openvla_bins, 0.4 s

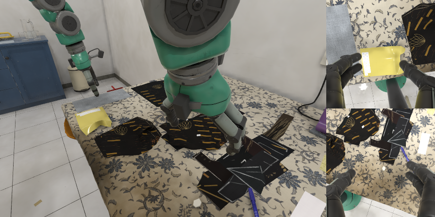R 71 41 331, 24 60 76, 83 28 -48, 100, tips 0 -59 146, 12 58 147, -12 58 147. L -272 -82 713, 19 80 57, 40 47 -79, 74, tips 0 46 145, 12 -45 147, -12 -45 146. Camera 1180, -1 -86 -52

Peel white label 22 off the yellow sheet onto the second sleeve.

128 128 128 128 128 128 202 128 128 128 128 128 128 128 128 128 117 65 147 136 166 119 181 128 132 128 128 124 128 128 124 128
